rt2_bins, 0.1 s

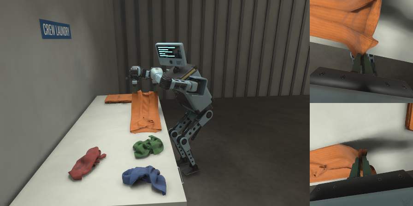R 559 -74 985, 1 1 -100, -32 -95 -1, 8. L 375 -10 987, 0 0 -100, -34 -94 0, 7. Base. Camera 1148 1859 1489, -36 -88 -29, -92 39 -2

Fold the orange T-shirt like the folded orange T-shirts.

0 128 128 128 128 128 128 245 128 128 128 128 128 128 240 129 130 128
